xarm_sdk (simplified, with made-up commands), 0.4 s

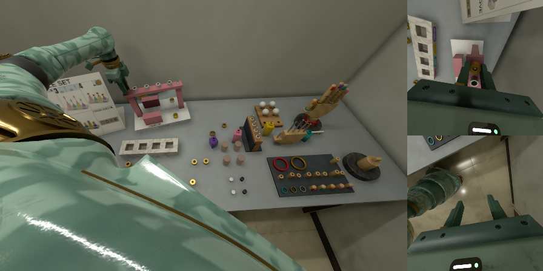R 331 -378 273, -1 0 -100, 51 -86 0, 54. L 350 673 213, -1 1 -100, 76 65 0, 23. Base. Head 35 56. Camera 94 41 664, 46 32 -83, 57 -82 0
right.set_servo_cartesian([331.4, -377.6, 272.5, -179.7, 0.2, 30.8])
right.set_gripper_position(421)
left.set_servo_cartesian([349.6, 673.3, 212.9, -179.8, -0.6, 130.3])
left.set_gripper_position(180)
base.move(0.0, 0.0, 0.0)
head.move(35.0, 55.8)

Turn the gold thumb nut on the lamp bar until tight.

left.set_servo_cartesian([349.8, 673.5, 212.6, -179.5, 0.1, 80.3])
left.set_gripper_position(2)
head.move(34.9, 55.8)
